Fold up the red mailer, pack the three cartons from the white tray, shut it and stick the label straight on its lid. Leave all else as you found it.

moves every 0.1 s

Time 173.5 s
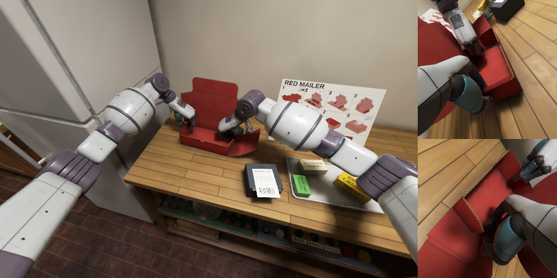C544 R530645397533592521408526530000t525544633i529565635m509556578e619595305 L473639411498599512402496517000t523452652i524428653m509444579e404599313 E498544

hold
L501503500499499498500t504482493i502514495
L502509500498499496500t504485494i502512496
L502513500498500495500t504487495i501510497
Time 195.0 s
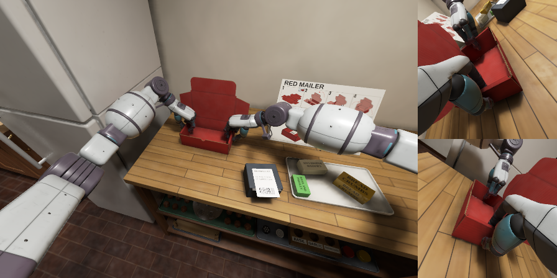C544 R528639392485598516414480546002t521545651i523579655m509555580e640573297 L474642411503599511401501517000t521455653i525432652m509444575e406602313 E498544

R496502504494501484500
R496503503494501483500t503517494i504476490e481484524
R497503503496500486500e483486521
R499502503498500492500
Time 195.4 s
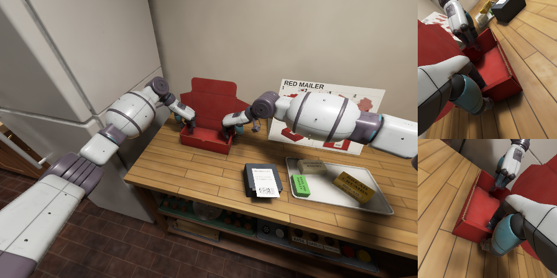C544 R527640393506599509412501547004t522541653i524575653m509555579e633568306 L474642411503599511401501517000t521455653i525432652m509443575e406602313 E498544

Rt503521493i504480493
hold
R502502501499500499500
R501502501
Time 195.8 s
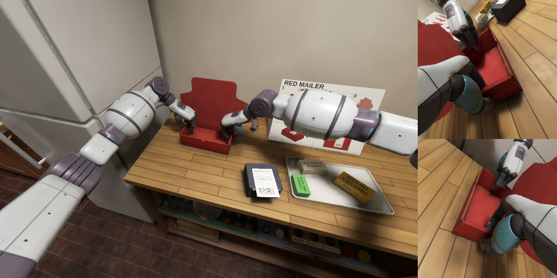C544 R527640393508599509412503547004t523541653i525576654m509555579e632567307 L474642411503599511401501517000t521455653i525432652m509443575e405602313 E498544

hold
hold
R500504501498500494500
R498505502496500488500
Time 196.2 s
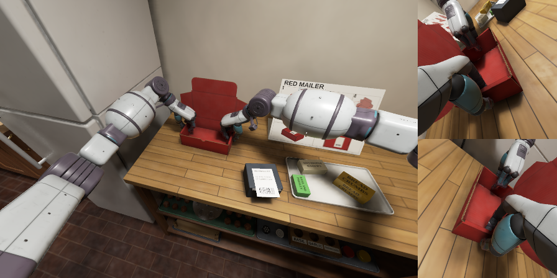C544 R527640393512599507412507547004t523541653i525576654m509555579e632567308 L474642411503599511401501517000t521455653i525432652m509443575e405602313 E498544

R497505502494500484500
R497506502494501484500
R501504501497501494500
R505502500501500506500
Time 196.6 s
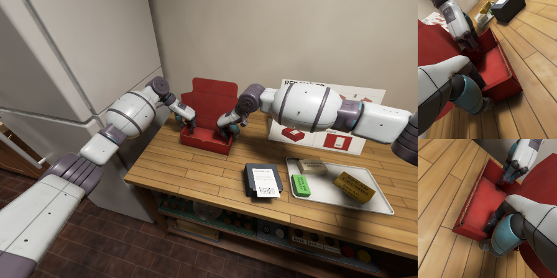C544 R527640393523597503414519547005t523539653i525574653m509555579e625564314 L474642411503599512402501517000t521455653i525432652m509443575e406602313 E498544

R509501499504500514500t502525491i502483494m500501499
R509500498505500516500
R508500499505500516500t502522492i502480493e524509476 L499514500
R507500500505500515500
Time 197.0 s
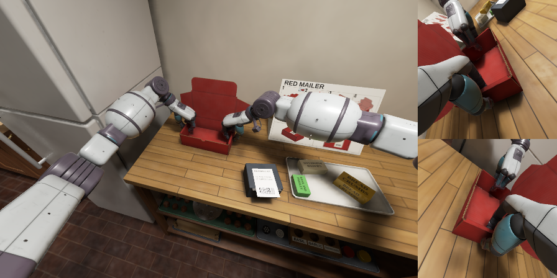C544 R528639392502599510412497547003t522543652i524577654m509556578e634568305 L474641411503599511401501517000t521455653i525432652m509443575e405602313 E498544

R507500500504500515500t503518494i503477492
R507500500504500515500
R507500500505500515500
R507500501505500515500
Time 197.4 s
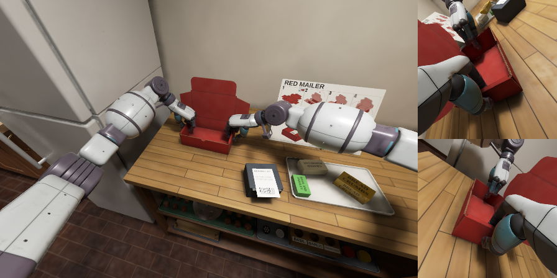C544 R529639392482597517414477546000t522547651i524577654m509556578e641573297 L474641411503599511401501517000t521455653i525432652m509443575e405602313 E498544

R505500501503500510500
Rt502513495i504477491
R500500502499501496500
R497501503497501490500
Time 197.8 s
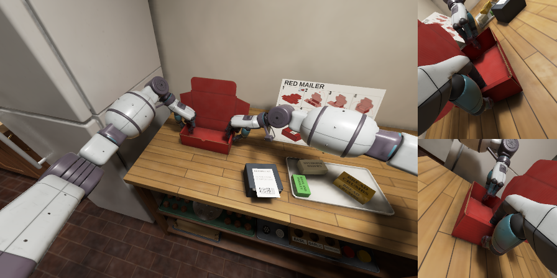C544 R529639392481597517415475546000t522547651i524575654m509556578e642575294 L474641411503599511401501517000t521455653i525432652m509444575e405602313 E498544

R495501504495500485500e487482521 L499515500
R495503504494500484500e483484524
R495502504494501484500t502516495i504477491e482484524
R495504503495501484500
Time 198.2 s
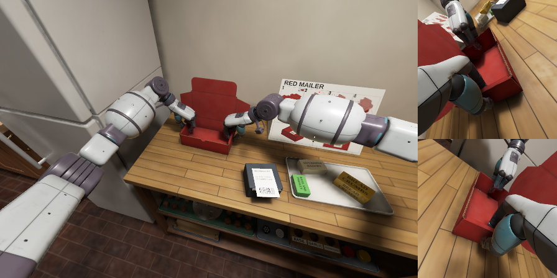C544 R528640392501600510412496547000t523544652i524572653m509556578e636569303 L474641411503599511401501517000t521455653i525432652m509443575e405602313 E498544

R497502503497500489500t503519494i504479492
R498502502
Rt502521492i503482493
hold
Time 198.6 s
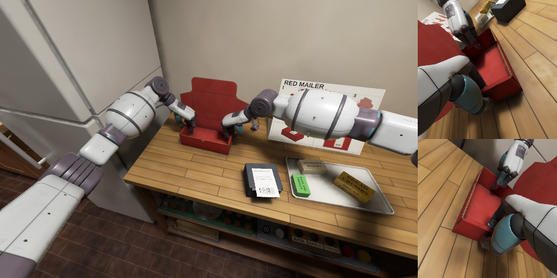C544 R528640392508599508412504547000t523545652i525569652m509556578e633566307 L473641411503599511401501517000t521455653i525432652m509443575e405602313 E498544

Rt501521492i502483493
hold
Rt502521493
Rt503518494i503484494
R499507503500500502500t502515495i502487495
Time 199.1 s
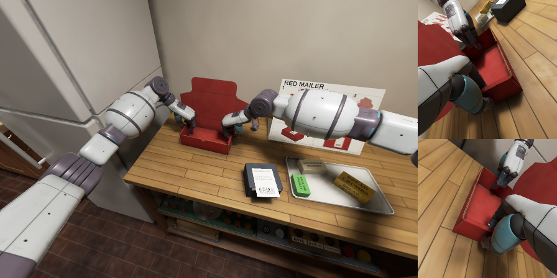C544 R528640392508599508412503547000t523545652i525569653m509556578e633566307 L474641411503599511401501517000t521455653i525432652m509443575e405602313 E498544

R498513503501500505500t502513496i502489496
R498515503501500505500t501512496i501492497
R498515502t501511497i501494498
R498517502t502511497i501495499
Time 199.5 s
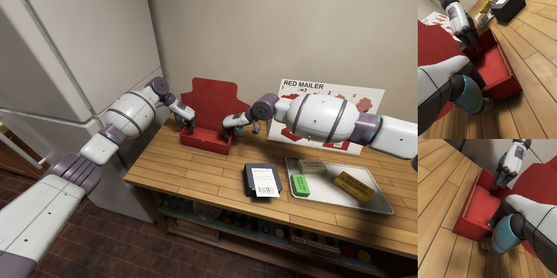C544 R527642393503599510412498547000t522543653i525568652m509557577e633569306 L473641412503599511401501517000t521455653i525432652m509443575e405602314 E498544

R498517502t501511497
R499520502 L499516501
R499521502t501511497i500497499m500499502
R499522502
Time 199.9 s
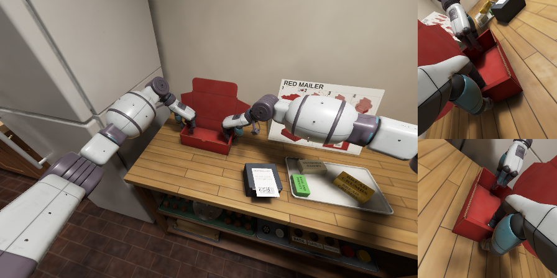C544 R527643394504599510412498547000t521542653i525567652m509557575e633570306 L474642412503599511401501517000t521455653i525432652m509443575e406602314 E498544

R499523501
hold
hold
R500516501t502515496i501496499m500499504 L499512502498500500500
R502511500498500499500t503522493i502489496 L500508501
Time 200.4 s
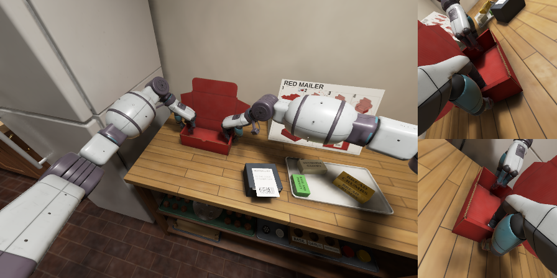C544 R527643393504599510412499547000t521542653i525566652m509557575e633570306 L474641411502599511401500517000t521455653i525432652m509443575e406602314 E498544

R509510497t503523492i502488495 L507508497499499500500t503476491i502512495
R516510493499499500500t503524492i502486494 L515507491
R523510489 L521507487499499500500
R526510488499498501500 L524508485499498500500
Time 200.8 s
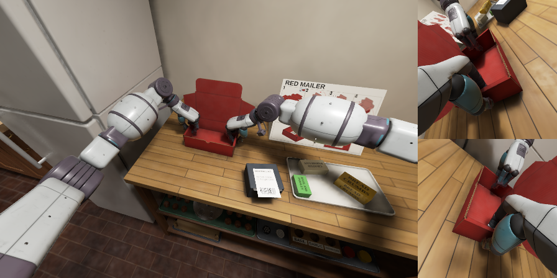C544 R534642390505599510411500546000t521543653i525567652m509557576e637569302 L479641407502599511401500516000t521455653i525431652m509443576e406603312 E498544

R525510489499498501500 L524507486
R522510490e515497484 L521507487499498499500t503477492
R521509490499499500500 L520507488
R523510489499498500500 L521507486498499499500
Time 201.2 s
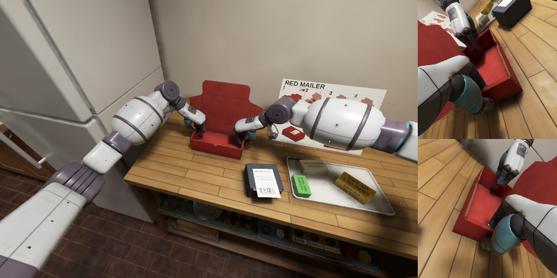C544 R542642386505599510410500544000t521543653i525567653m509557576e644567296 L487641402502599512401500513000t521455653i525432652m509443576e407607309 E498544

R525510488 L524507485498499500500
R526511488499499501500 L525508486499498500500
R526511488499499501500 L525508486
R525511489499498501500 L523508486499499499500
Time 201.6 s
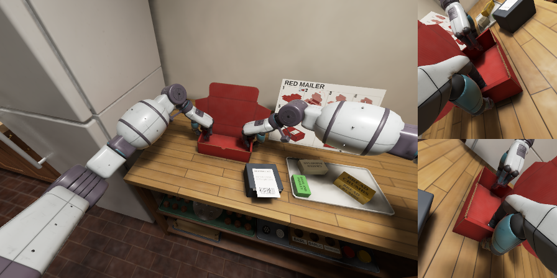C544 R550642381505599510409500542000t521543653i525567653m509557576e649566289 L495641396501599512401500511000t521456653i525432652m509443576e407610308 E498544

R524511489 L523508486498499499500
R524511489498499501500 L522508487498498499500
R518511492 L517508491
hold
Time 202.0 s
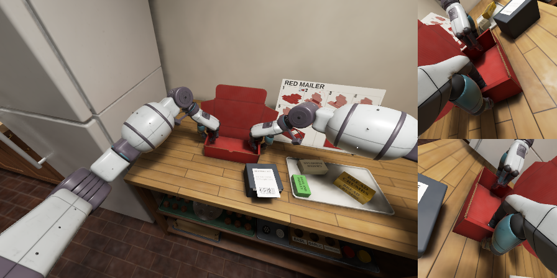C544 R557642378504599510408500540000t521543653i525567653m509557576e653565284 L502641392501599511400500509000t520456653i525432652m509443576e409612307 E498544

L503508499499500500500
R502511500499500500500 Li502511496
hold
hold
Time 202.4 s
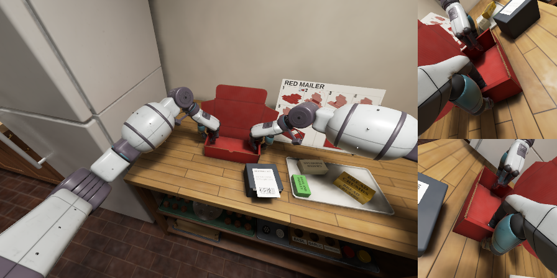C544 R557642378505599510408500540000t521543653i525567653m509557576e653565283 L502641392501599511400500509000t520456653i525432652m509443576e409612307 E498544

R501502502500500500500 L501501502500500500500
hold
R501502501 Li502512495
hold
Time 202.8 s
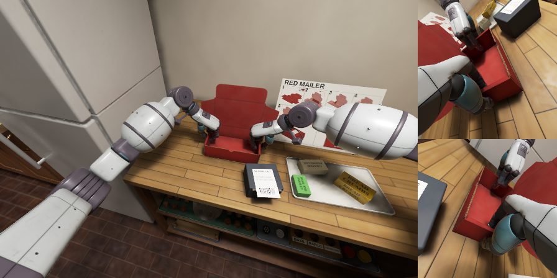C544 R557642378505599511408501540000t521543653i525567653m509556576e653565283 L501641392501599512400500509000t521455653i525431652m509444576e409612306 E498544

hold
L500502499
R500500500500500500500 L500500500500500500500
hold
hold
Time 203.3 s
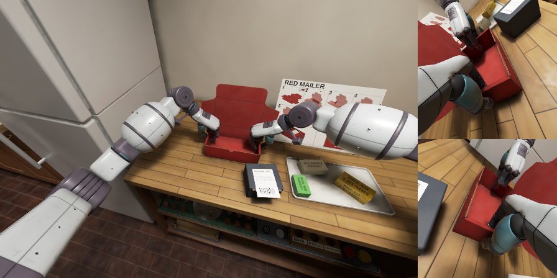C544 R557642378505599511408501540000t521543653i525567653m509556577e653565282 L501641392501599512400499509000t521455653i525431652m509444577e409612307 E498544

hold
Rt502521493i502487495 Lt503480493i502512495
Rt501509497i501494498m500500501 Lt501491497i501505498m500500501
Rt500499500i500500499 Lt500501500i500499500
Ri500501500
hold
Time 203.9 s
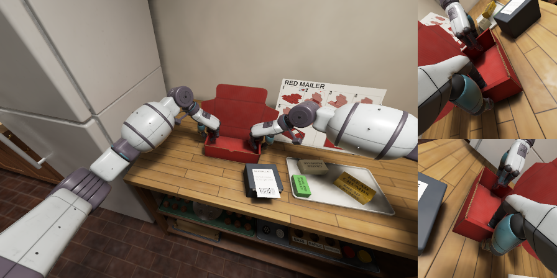C544 R557642378505599511408500540001t521541653i525569653m509556577e653565283 L501641392501599512400500509000t521457653i525429653m509444577e409612307 E498544

Rt501500500i500501500 Lt500500499i500499500
Rt501499500i500501500 Lt500502500i499498500
Rt501494499i499507500m500499502 Lt501507500i499493501m500500503
Rt500489499i498512501m500496505 Lt501512500i498487501m500500505
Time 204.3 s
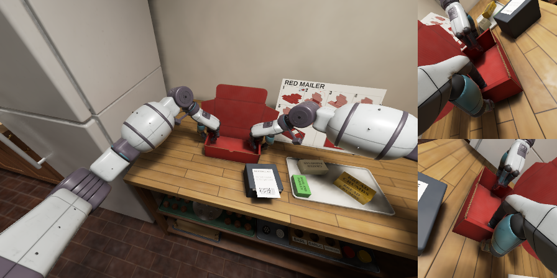C544 R557642378505599511408500540006t522538653i524573653m509555578e653565283 L501641392501599512400500509007t521461653i524424653m509444579e409612307 E498544

Rt500492500i498512501m500499508 Lt500509500i498489501m500502511
Ri499508501m500500514 Lt500505500m500504511
Rm499501514 Li500498501m499501512
Rm499502512 Li500500501m499498512
